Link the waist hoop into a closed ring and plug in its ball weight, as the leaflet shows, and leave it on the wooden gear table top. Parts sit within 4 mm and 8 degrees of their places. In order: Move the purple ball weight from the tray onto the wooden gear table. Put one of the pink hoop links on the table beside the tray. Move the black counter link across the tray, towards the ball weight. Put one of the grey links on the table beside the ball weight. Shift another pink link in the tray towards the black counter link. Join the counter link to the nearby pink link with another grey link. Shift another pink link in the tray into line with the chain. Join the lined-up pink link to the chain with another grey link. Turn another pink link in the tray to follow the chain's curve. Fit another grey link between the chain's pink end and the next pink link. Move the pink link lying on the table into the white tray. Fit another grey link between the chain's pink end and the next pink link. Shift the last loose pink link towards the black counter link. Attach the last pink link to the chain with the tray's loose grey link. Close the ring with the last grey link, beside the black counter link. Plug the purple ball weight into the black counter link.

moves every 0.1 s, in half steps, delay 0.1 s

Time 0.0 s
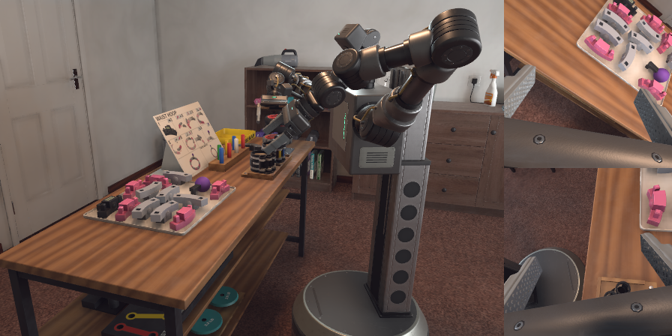C518 R520590667493564424400497507110e552564774 L508573528426566514500479598110e612505492

hold
R500496500 L500496500
R500488500e500490500 L500488500e500488500
R500478500e500476500 L500476500e500476500
R500466500e500464500 L500466500e498464499
R500456500e500456500 L500458500e500458500
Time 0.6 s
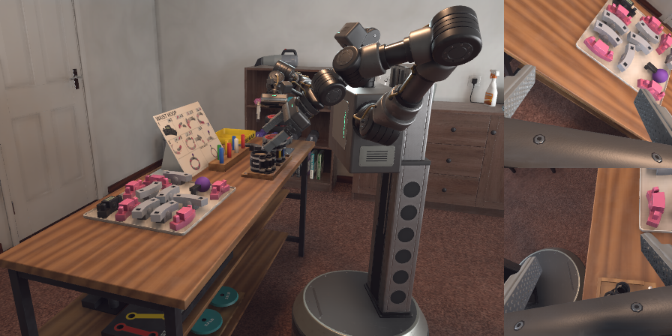C518 R520587667493564424400497507110e552562774 L508571528426566514500479598110e612503492

R500444500e498450499 L500446500e505452503
R500444500e498450499 L500444500e505452503
R502450501e498454499 L502450501e503454502
R500456500e500456500 L500454500e500454500
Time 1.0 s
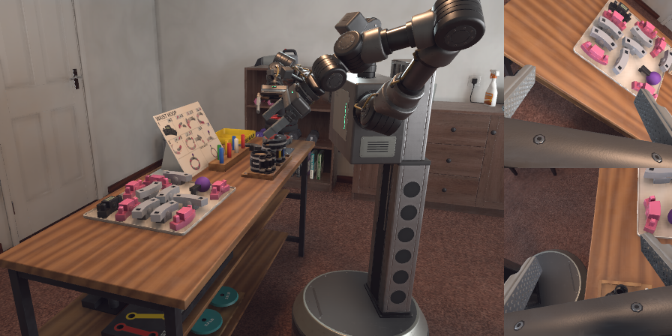C518 R520578667493564424400497507110e552553774 L508561528426566514500479598110e612494492

R500456500e500454500 L500454500e500454500
R500454500e500454500 L500454500e500454500
R500454500e500454500 L500456500e500456500
R500456500e500456500 L500458500e500456500
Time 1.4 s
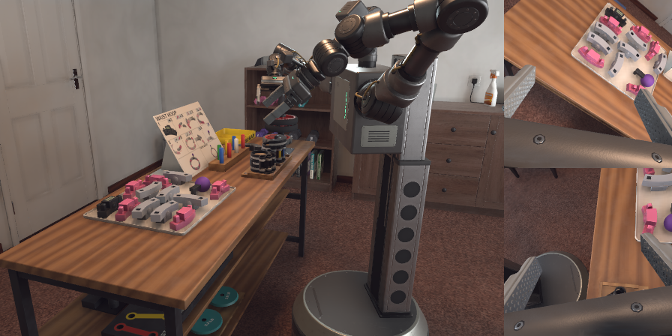C518 R520569667493564424400497507110e552544774 L508552528427566514500479598110e613485492

R500460500e500458500 L501460498e498458499
R500456500e500456500 L500456500e501456498
R500454500e500454500 L500452500e500454500
R500452500e500454500 L500452500e500454500
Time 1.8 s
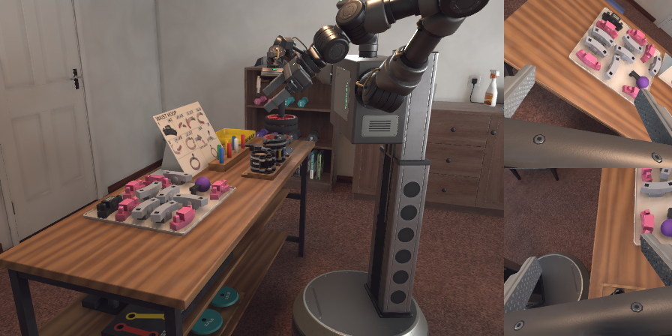C518 R520560667493564424400497507110e552536774 L508544528427566514500479598110e613477492

R500454500e500454500 L500454500e500454500
R500456500e500456500 L500456500e500456500
R500458500e500458500 L500458500e498456499
R500456500e500456500 L500456500e498454499
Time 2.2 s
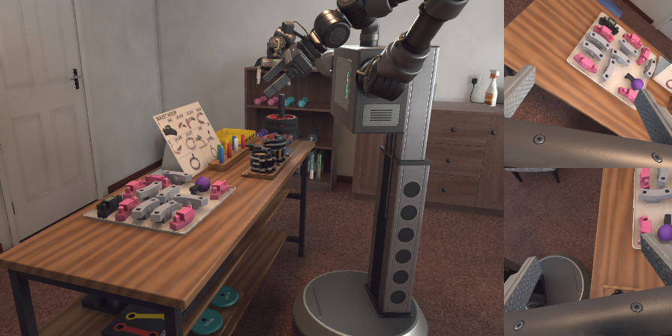C518 R520551667493564424400497507110e552527774 L508535528427566514500479598110e613468492

R503454499e500454500 L500456500e498454499
R501454498e500452500 L500454500e500454500
R500460500e502456501 L500460500e497458496
R500472500e502464501 L500470500e494462494
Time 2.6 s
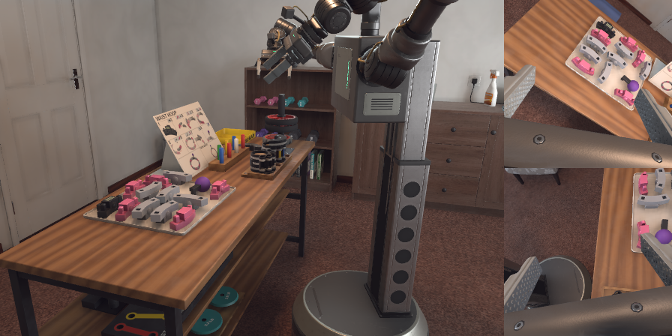C518 R520543667493564424400497507110e552518774 L508526528427566514500479598110e612459492

R500484500e502478501 L500484500e494476494
R500494500
hold
hold
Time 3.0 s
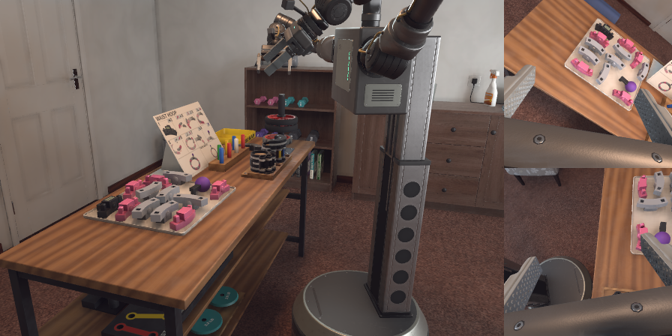C518 R520539667493564424400497507110e552513774 L508522528427566514500479598110e611454491

hold
hold
hold
B500500504
B500500510
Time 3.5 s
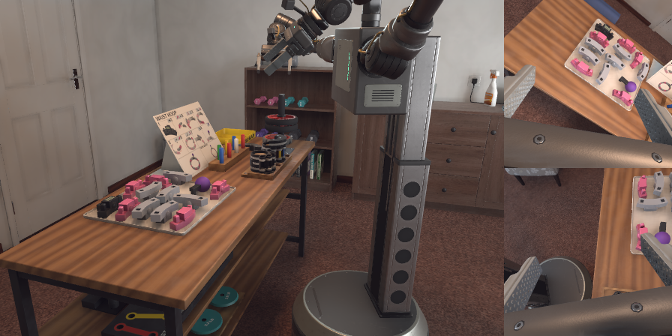C518 R520539667493564424400497507110e552513774 L508522528426566514500479598110e611454491

B500500519
B500500527
L502500497e503490511 B500500534
Le504488514 B500500541
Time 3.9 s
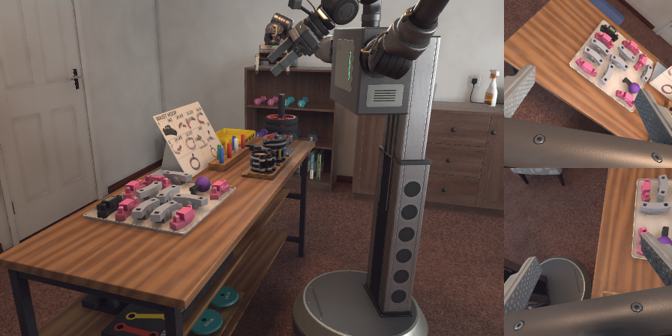C518 R518539663496564423400497502110e545513771 L512522523426566511496479598110e618454492

B500500547
R501500498 B500500554
Le501492510 B500500560
L501500498 B500500566
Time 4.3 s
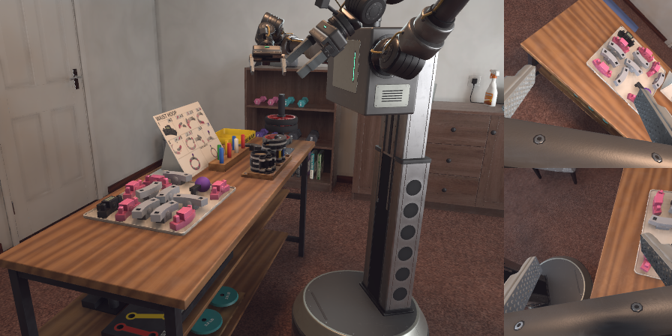C518 R514539650506564424401497489110e526513761 L527522511425566501483479596110e635453495

L503500499 B500500571
R500498500 L503498499e501492507 B500500576
Le500490509 B500500579
B500500583
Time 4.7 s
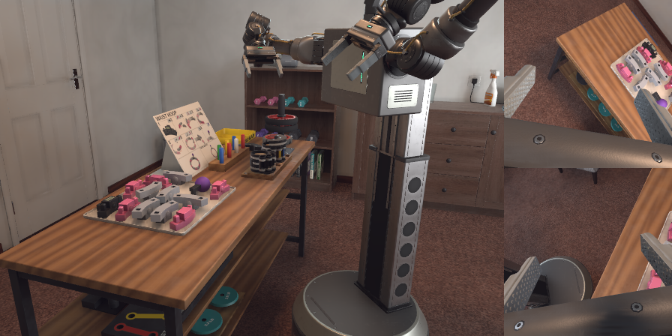C518 R511539630521564426405497470110e500513741 L551522496426566486464479591110e660451504

B500500584
B500500586
L502500501 B500500588
L502500501 B500500589
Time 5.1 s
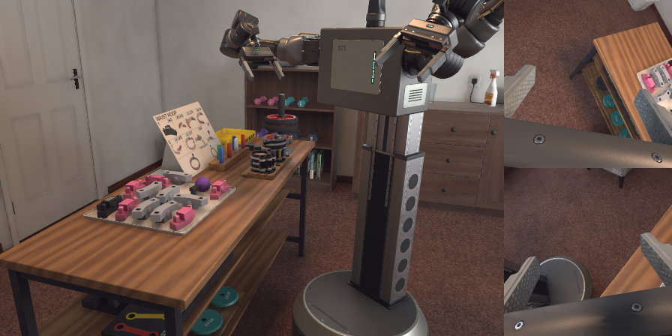C518 R512539605539564434415497448110e476513711 L584522485432566469443479580110e688450520

R500500500 Le494494506 B500500589
B500500587
R500500500 B500500587
B500500584
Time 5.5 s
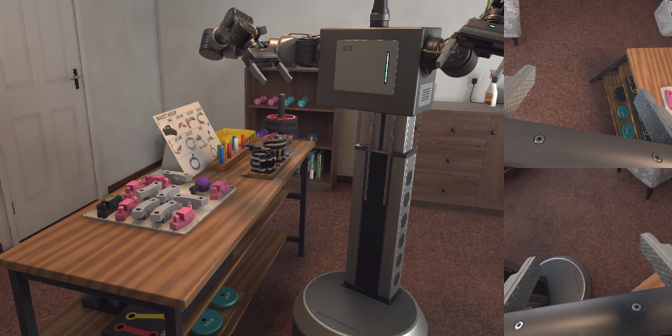C518 R521539580554564446431497428110e458513673 L620522482442566453425479563110e711450543

B500500581
B500500577
Le504504497 B500500573
B500500568
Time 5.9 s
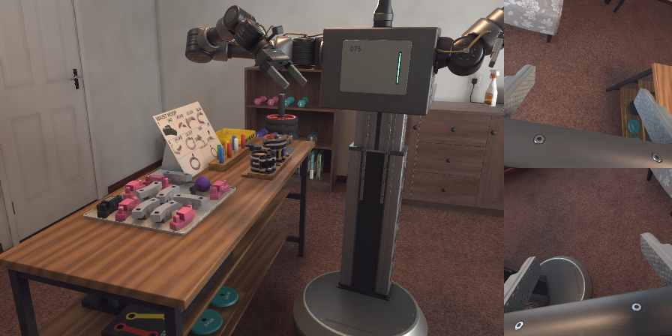C518 R533539560565564460450497414110e451513636 L653522488455566440412479543110e727450568

Le505506496 B500500563
B500500558
R499500502 L498500499e507506495 B500500551
Le507506495 B500500544
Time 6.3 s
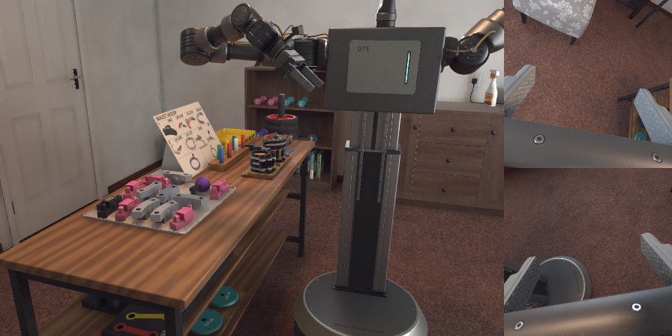C518 R547539547571564473466497406110e452513606 L678522498466566433406479527110e737451590

B500500537
Le506506497 B500500530
L497500501 B500500522
R497500501 Le509510496 B500500515
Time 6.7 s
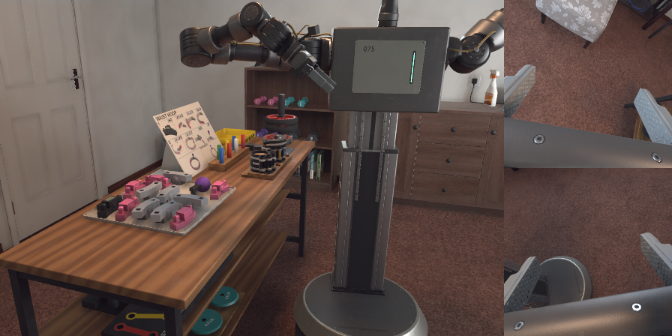C518 R556539540574564481477497403110e455513589 L691522506474566430403479516110e741452604

L497500498e515516494
B502500499
B506500489
B511500478
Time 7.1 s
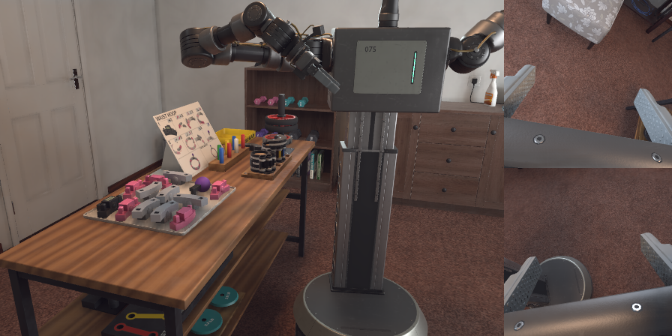C518 R558539539575564483480497402110e455513584 L694522508476566429403479513110e744454606

L497500496e492490502 B516500468
R497502498 Le493492501 B521499460
L496500495 B526499452
B530499444
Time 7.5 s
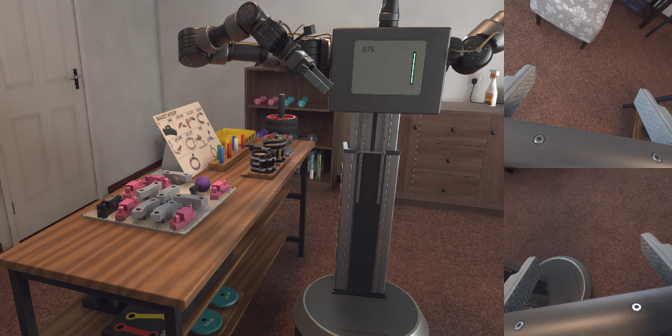C518 R550539537573564477472497404110e452513591 L684522496470566431404479521110e740453590

R498500499 B534498437
B537498430
B540497424
B542497422
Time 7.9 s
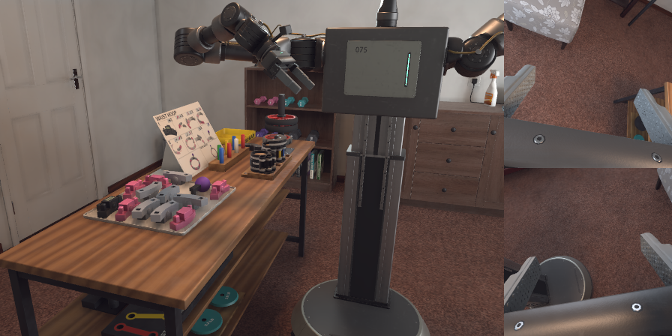C518 R533539537568564464455497411110e446513607 L657522472459566438410479538110e729453554

L496500500 B544497418
B546496416
B546496414
R497500501 B546496415
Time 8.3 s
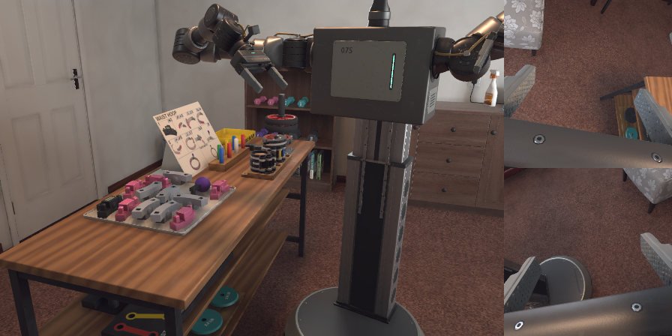C518 R511539540557564449436497423110e443513629 L616522448445566449421479558110e705453511

B546496417
B545496417
Le505506496 B543496421
B541497425
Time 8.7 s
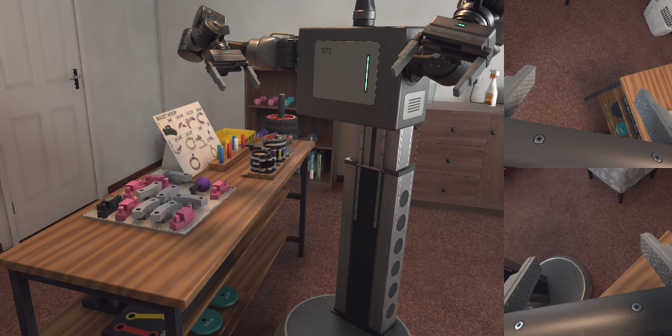C518 R489539548543564437419497441110e445513652 L568522434434566464437479575110e671453473

B538497431
B534497438
L503498502 B530498445
B526498454
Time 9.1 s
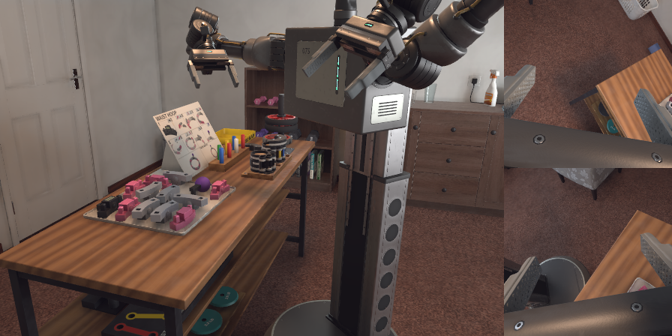C518 R472539560529564429409497459110e451513670 L526523431428566478454479586110e635454448

B521498461
B516499468
R503500499 L504500500 B511499479
B507499488
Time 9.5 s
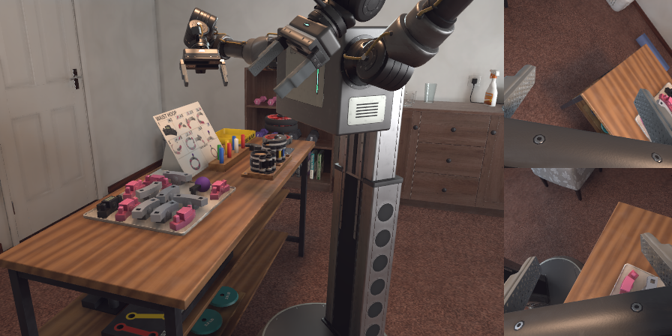C518 R464539568521564426405497470110e456513680 L502522434426566487465479591110e613454437

R504498497 L507498499
L505498498
hold
hold
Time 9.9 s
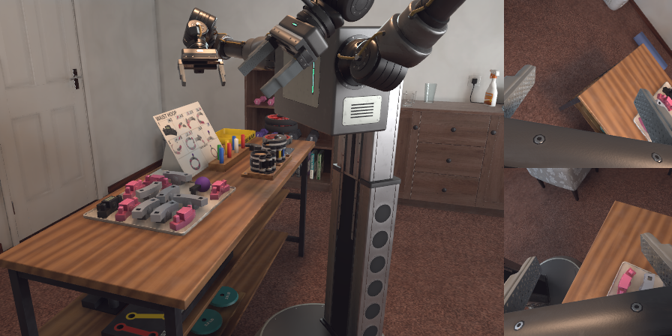C518 R463539569520564426404497472110e456513681 L499522434426566488466479592110e609454436

hold
hold
hold
hold
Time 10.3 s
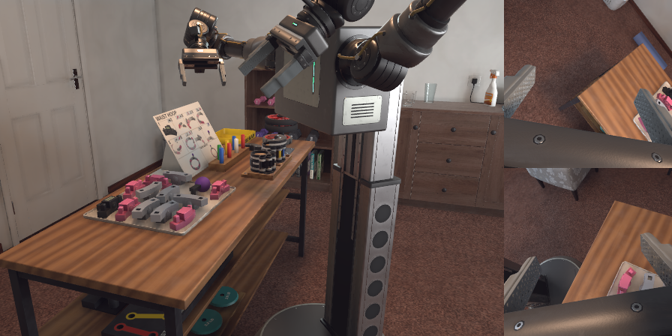C518 R463539569519564426404497472110e456513681 L499522434426566488467479592110e609454436

hold
R481514514504506500500
R454532534511516501460
R416560572521532503460
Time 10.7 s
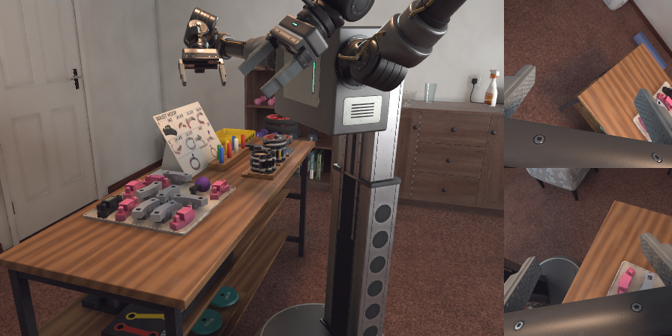C518 R462539570518565426404497473110e456513681 L499522434426566488467479592110e609454436

R394584608531546501460
R399602639539558499460
R427608651543564497460
R471610642542564494460
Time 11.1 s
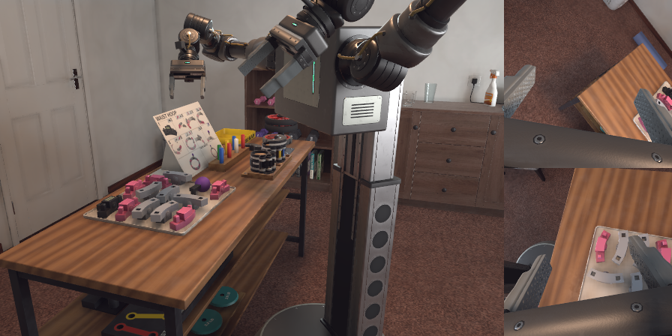C518 R442556591496580440400499505072e467516691 L499522434426566488467479592110e609454436

R505608622538558489473
R524608589528544491500
R523606557520530493500
R515604527
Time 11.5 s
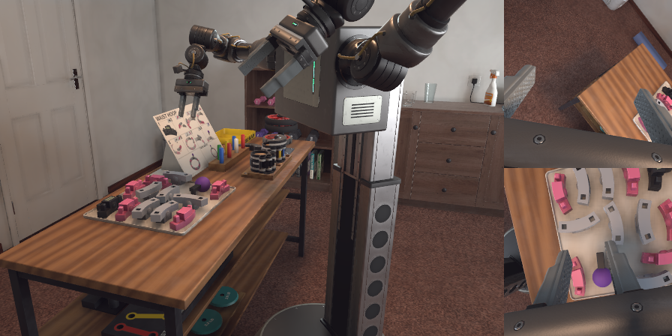C518 R442575611485590460407500537037e473518695 L499522434426566488467479592110e609454436

R507602508505506498500
R502602501
R500604500
R500602500
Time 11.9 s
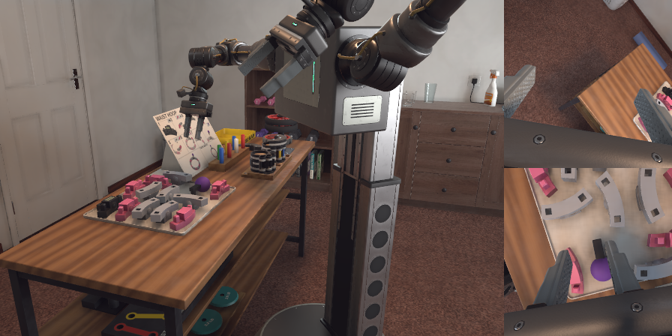C518 R444595615484593466410500543037e474523695 L499522434426566488467479592110e609454436

R500600500e489524491
R500596500
R497590501
R500572500
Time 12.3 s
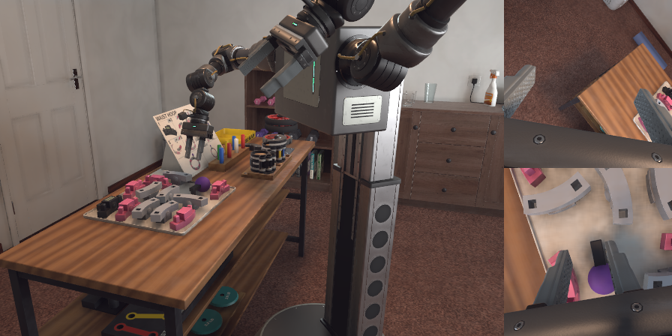C518 R444615615484593466410500543037e472528693 L499522434426566488467479592110e609454436

R500548500
R500522500
hold
hold
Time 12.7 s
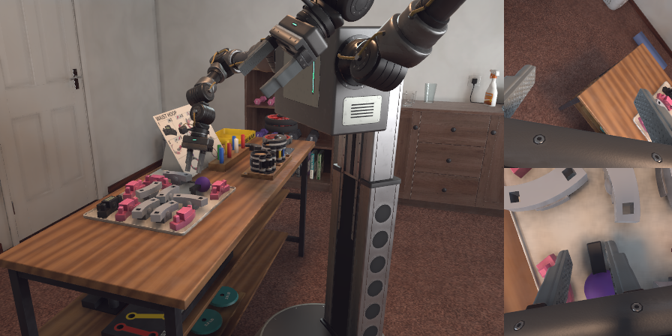C518 R443625615484593466410500543037e470532692 L499522434426566488467479592110e609454436

hold
hold
R498506508
R498518515500502500500
R499536513
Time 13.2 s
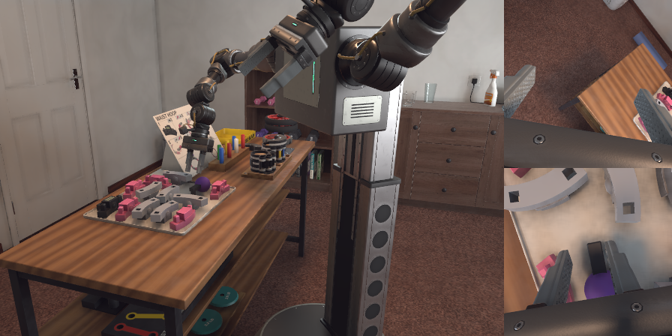C518 R443626615484593466410500543037e470532692 L499522434426566488467479592110e609454436

R499550506
R499560502
R500558500
R500544500
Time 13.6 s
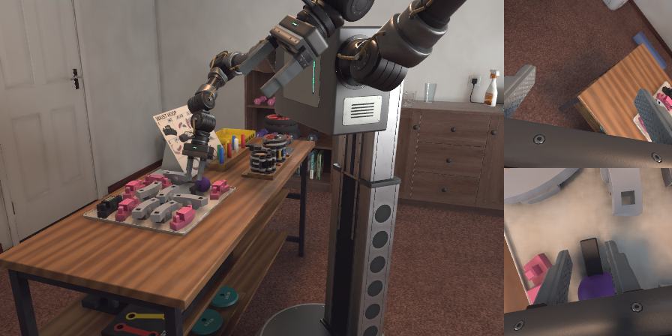C518 R443635617484593466410500544037e470536691 L499522434426566488467479592110e609454436

R500530500
R500516500
hold
R501502498
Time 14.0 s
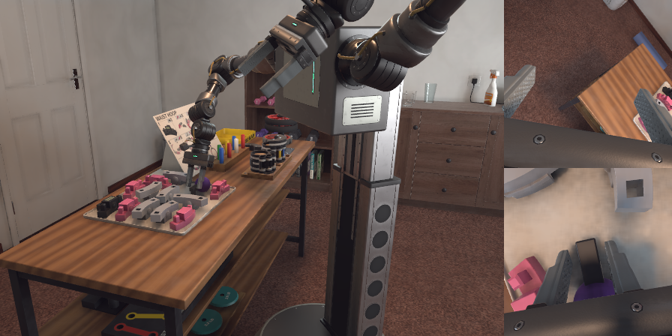C518 R443641617483593466410500544037e469539689 L499522434426566488467479592110e609454436

hold
R500500500500500500462
hold
hold
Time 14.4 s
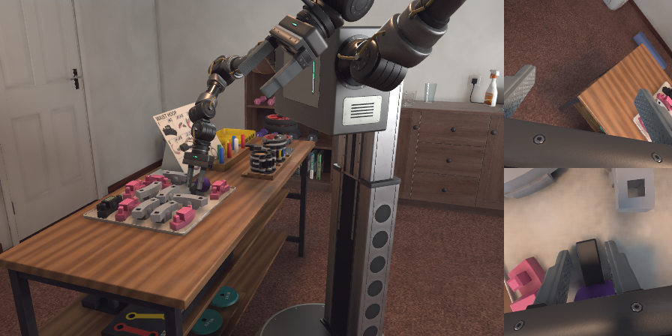C518 R443642617483593466410500544037e469540689 L499522434426566488467479592110e609454436

hold
hold
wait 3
R500484500
R500466500
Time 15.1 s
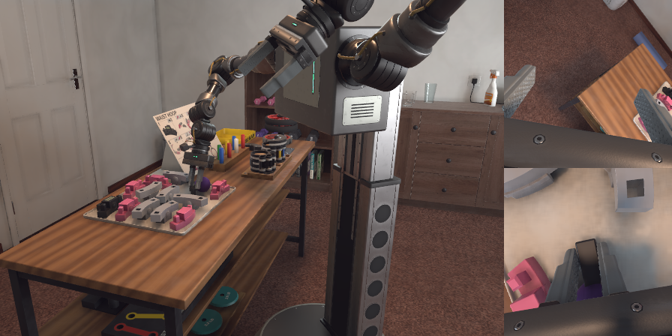C518 R443642617483593466410500544021e469540689 L499522434426566488467479592110e609454436

R501440498
R507428495500498500500
R522440478500490500500
R539464455500482500500
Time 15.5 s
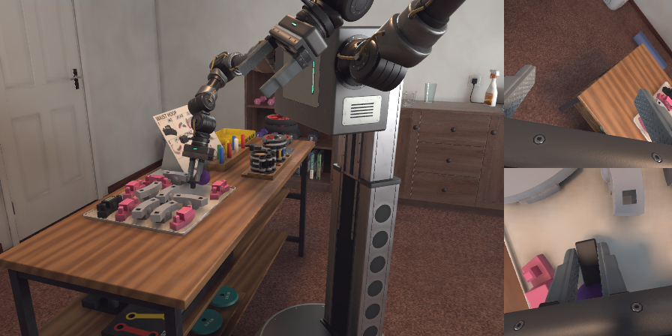C518 R444632616483592466410500543021e471535692 L499522434426566488467479592110e609454436

R563486425501472498500
R579494404501464498500e444538448
R584498391500458500500e429546426
R582498386500456500500
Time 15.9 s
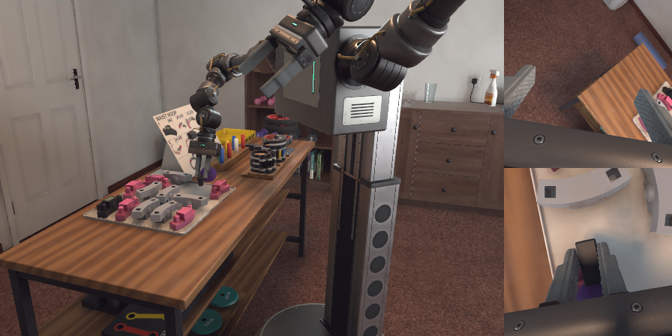C518 R454628604489593464404500528021e465538687 L499522434426566488467479592110e609454436

R580498382500456500500
R579498384501458498500
R585500397501462498500
R590504417500468500500
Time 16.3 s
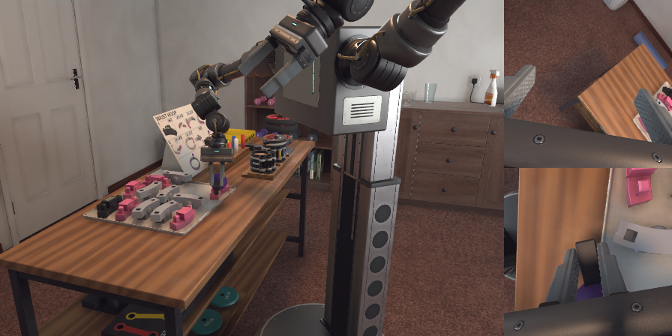C518 R470628582500592462400500499021e450549666 L499522434426566488467479592110e609454436

R575518448500478500500
R550536473500486500500e500544452
R523556492
R506564501
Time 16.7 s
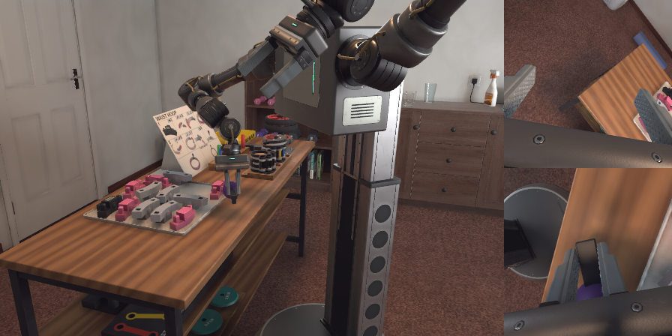C518 R484631570507592462402500483021e444559648 L499522434426566488467479592110e609454436

R498554503
R498538503
R500518500
R500506500
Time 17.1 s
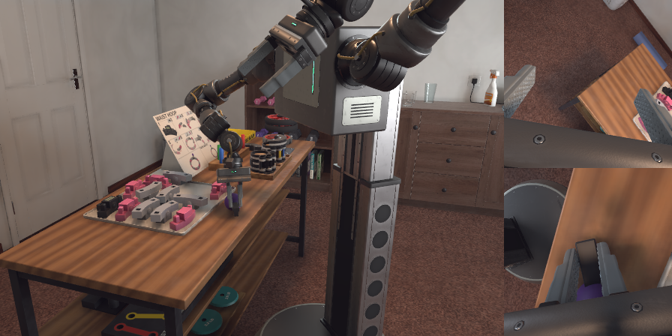C518 R485642570507592462402500482021e450566651 L499522434426566488467479592110e609454436

hold
hold
hold
R500500500502500501516
hold
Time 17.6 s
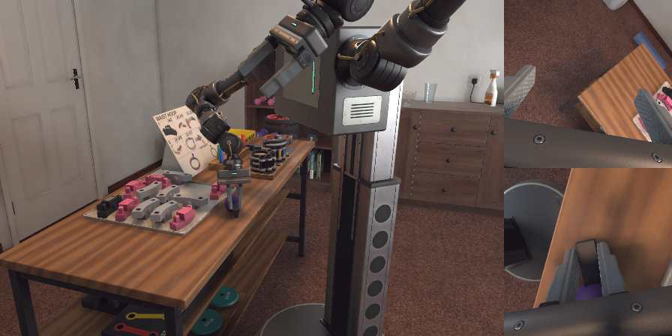C518 R485643570507592462402500482021e450567652 L499522434426566488467479592110e609454436

hold
hold
hold
hold
R502492501
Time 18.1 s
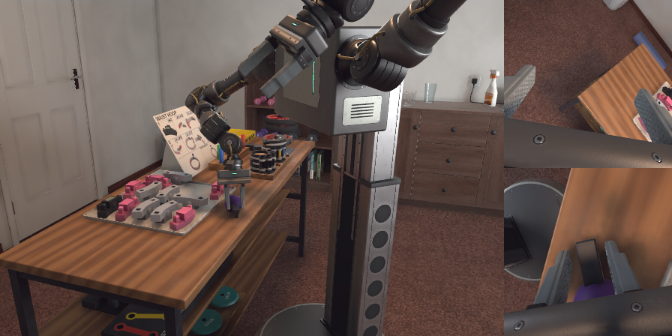C518 R485643570506593463402500482037e450567651 L499522434426566488467479592110e609454436

R500480500
R492460507498502499500
R474438518498506499500
R445430540500514500508
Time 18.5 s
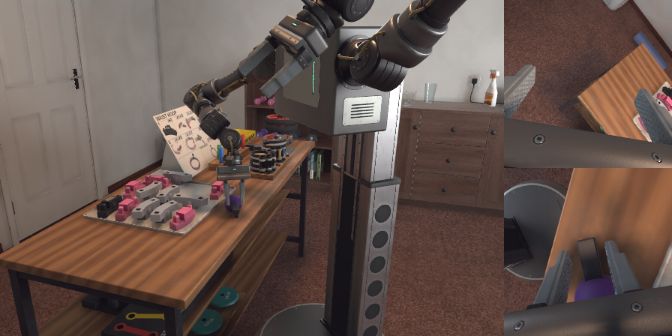C518 R484637571507592462401500483037e448564651 L499522434426566488467479592110e609454436

R414442567500524500500
R408464600498530499500e553416635
R422484631498534499500e589420660
R454494644497536501500e613426650
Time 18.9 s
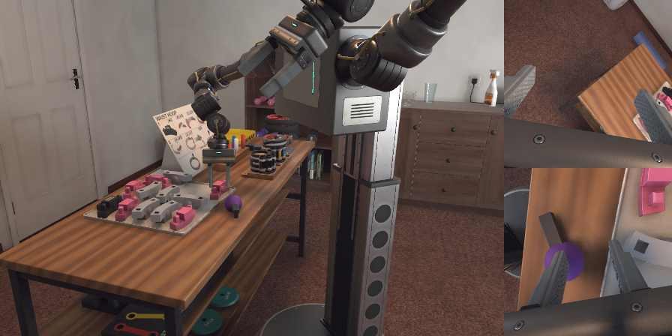C518 R469627585501592461400500499045e450550667 L499522434426566488467479592110e609454436

R483500644497538501500e622426630
R500500626497536501500
R508500608497532501500
R508500580499526502500
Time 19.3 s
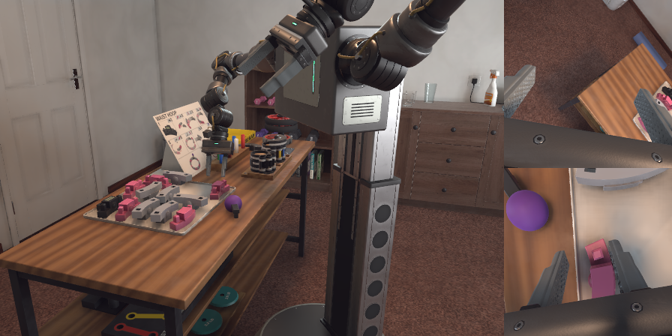C518 R465627611491592461403500523045e472535693 L499522434426566488467479592110e609454436

R505500553499518502500
R501500526500510500500
hold
R499500502
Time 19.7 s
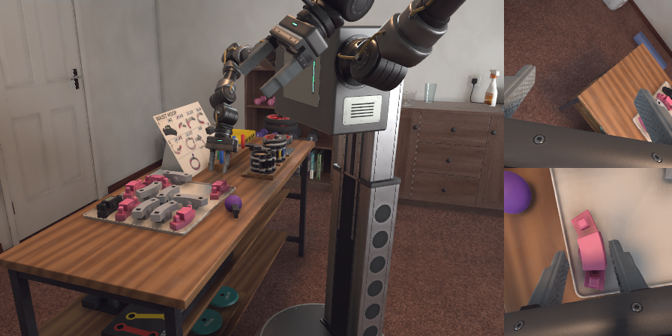C518 R466627621486591462406500533045e482527700 L499522434426566488467479592110e609454436

hold
R500500500
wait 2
R501500498
R503500499
R503500499
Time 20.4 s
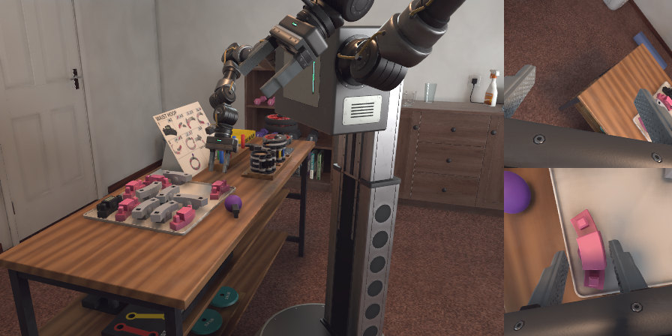C518 R466627621487591462406500533045e482527700 L499522434426566488467479592110e609454436

hold
hold
R500506500500502500500
R500514500
